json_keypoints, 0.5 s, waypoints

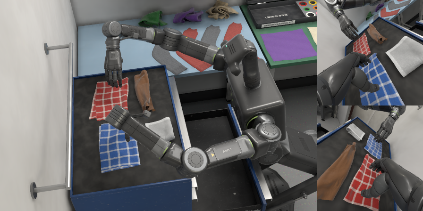R 596 -236 1040, 0 2 -100, 12 99 2, 76, tips 15 1 124, 21 92 125, 4 92 125, -13 93 122, -27 94 107. L 589 78 1035, -1 0 -100, -1 100 0, 76, tips 15 -1 124, 21 -92 125, 4 -92 125, -12 -93 122, -27 -94 107. Base. Camera 526 1178 2286, -5 -70 -72, -99 13 -6
{"right": {"points": [596.5, -238.3, 1160.3, 590.2, -283.6, 1039.5, 602.0, -188.6, 1041.2], "thumb": [14.9, 1.1, 124.3], "index": [20.8, 91.8, 125.4], "middle": [3.9, 92.0, 125.3], "ring": [-12.6, 92.8, 121.8], "little": [-27.4, 94.3, 107.2]}, "left": {"points": [589.5, 77.9, 1154.7, 588.0, 125.5, 1034.7, 589.2, 29.8, 1034.8], "thumb": [14.9, -1.3, 124.3], "index": [21.3, -92.0, 125.4], "middle": [3.5, -92.2, 125.2], "ring": [-12.4, -92.6, 121.7], "little": [-27.5, -94.1, 107.4]}, "base": [0.0, 0.0, 0.000]}

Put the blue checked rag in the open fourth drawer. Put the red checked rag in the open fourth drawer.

{"right": {"points": [633.4, -194.4, 1128.8, 629.4, -241.8, 1008.6, 637.6, -146.2, 1008.9], "thumb": [14.9, 1.2, 124.3], "index": [20.8, 92.0, 125.4], "middle": [4.0, 92.2, 125.3], "ring": [-12.5, 93.4, 121.7], "little": [-27.3, 94.5, 107.7]}, "left": {"points": [617.6, 80.7, 1121.7, 615.4, 128.5, 1001.7, 618.3, 32.7, 1001.8], "thumb": [15.0, -1.5, 124.3], "index": [21.2, -92.1, 125.4], "middle": [3.6, -92.3, 125.2], "ring": [-12.3, -92.7, 121.7], "little": [-27.5, -94.3, 107.4]}}
